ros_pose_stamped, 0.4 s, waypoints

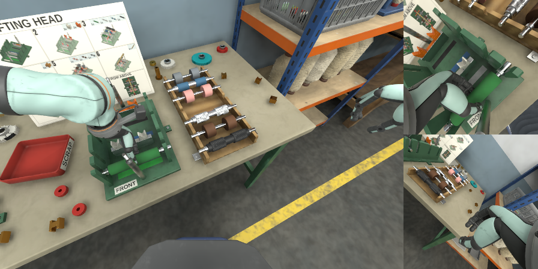R 414 -349 188, 0 0 -100, 91 42 0, 23, tips 13 22 105, 18 57 106, 3 57 105. L 387 178 64, -55 -25 -80, -73 -33 60, 23, tips 13 -21 104, 17 -56 105, 3 -57 105. Base. Head 0 42. Camera 198 -1 458, 56 0 -83, 0 -100 0
right_pose: {position: {x: 0.4136, y: -0.3487, z: 0.1875}, orientation: {x: 0.540, y: 0.842, z: 0.001, w: 0.002}}
right_gripper: {position: 0.0227}
right_thumb: {thumb_x: 0.0128, thumb_y: 0.0217, thumb_z: 0.1047}
right_index: {index_x: 0.0179, index_y: 0.0571, index_z: 0.1058}
right_middle: {middle_x: 0.0032, middle_y: 0.0569, middle_z: 0.1054}
left_pose: {position: {x: 0.3868, y: 0.1785, z: 0.0638}, orientation: {x: 0.797, y: -0.514, z: -0.173, w: 0.267}}
left_gripper: {position: 0.0231}
left_thumb: {thumb_x: 0.0126, thumb_y: -0.0210, thumb_z: 0.1039}
left_index: {index_x: 0.0172, index_y: -0.0564, index_z: 0.1051}
left_middle: {middle_x: 0.0031, middle_y: -0.0570, middle_z: 0.1049}
base: {forward: 0.0000, left: 0.0000, turn_left: 0.000}
head: {pan: 0.002, tilt: 0.734}

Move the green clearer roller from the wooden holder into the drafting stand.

right_pose: {position: {x: 0.4135, y: -0.3488, z: 0.1875}, orientation: {x: 0.540, y: 0.842, z: 0.001, w: 0.002}}
right_gripper: {position: 0.0230}
right_thumb: {thumb_x: 0.0135, thumb_y: 0.0219, thumb_z: 0.1044}
left_pose: {position: {x: 0.3865, y: 0.1785, z: 0.0534}, orientation: {x: 0.797, y: -0.514, z: -0.172, w: 0.267}}
left_gripper: {position: 0.0082}
left_thumb: {thumb_x: 0.0137, thumb_y: -0.0350, thumb_z: 0.1002}
left_index: {index_x: 0.0169, index_y: -0.0456, index_z: 0.1021}
left_middle: {middle_x: 0.0034, middle_y: -0.0521, middle_z: 0.1033}
head: {pan: 0.000, tilt: 0.732}
